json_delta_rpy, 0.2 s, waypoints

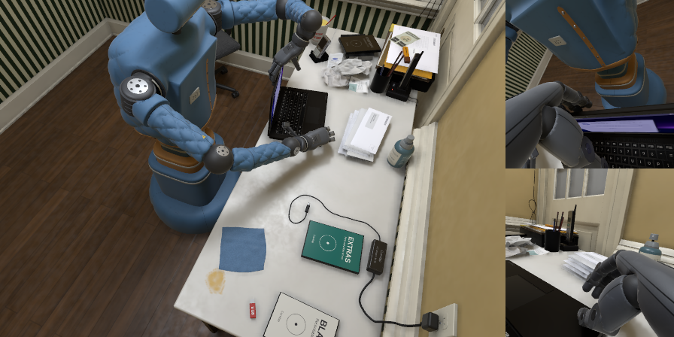R 649 82 41, 3 65 -76, 81 43 40, 24, tips 16 29 123, 26 69 125, 6 70 124, -15 70 121. L 445 186 223, 12 10 -99, 74 66 16, 95, tips 17 9 123, 29 -102 125, 6 -103 125, -18 -110 119. Camera 709 -804 1025, -21 52 -82, 93 38 0

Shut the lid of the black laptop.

{"right": {"position": {"x": -2.1, "y": -1.3, "z": -9.8}, "rotation": {"roll": -0.5, "pitch": 0.4, "yaw": 0.0}, "grip": 0.47, "thumb": {"thumb_x": -4.0, "thumb_y": -20.7, "thumb_z": 1.9}, "index": {"index_x": -0.1, "index_y": -0.4, "index_z": 0.1}, "middle": {"middle_x": 0.0, "middle_y": 0.1, "middle_z": 0.0}, "ring": {"ring_x": -0.4, "ring_y": -0.1, "ring_z": 0.0}}, "left": {"position": {"x": 47.4, "y": 9.7, "z": -10.3}, "rotation": {"roll": 1.0, "pitch": -1.2, "yaw": 4.0}, "thumb": {"thumb_x": 0.1, "thumb_y": -0.2, "thumb_z": 0.7}, "index": {"index_x": 0.2, "index_y": 0.1, "index_z": 0.2}, "middle": {"middle_x": 0.0, "middle_y": 0.0, "middle_z": -0.1}, "ring": {"ring_x": 2.0, "ring_y": 17.0, "ring_z": 4.0}}}
